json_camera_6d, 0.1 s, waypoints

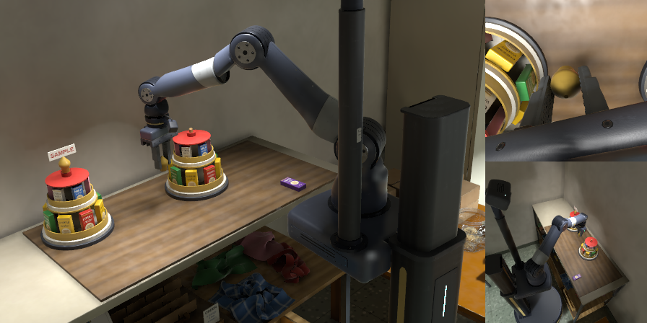R -238 3 1772, 6 91 41, -57 37 -73, 30. Base. Camera 890, -6 -91 -42
{"arm": {"position": [-0.238, 0.003, 1.772], "rotation": [0.819, 0.192, -0.540, -0.571, 0.367, -0.734], "gripper": 0.030}, "base": [0.000, 0.000, 0.000]}

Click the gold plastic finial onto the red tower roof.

{"arm": {"position": [-0.229, -0.028, 1.781], "rotation": [0.865, 0.154, -0.477, -0.497, 0.386, -0.777], "gripper": 0.023}, "base": [0.000, 0.001, 0.000]}
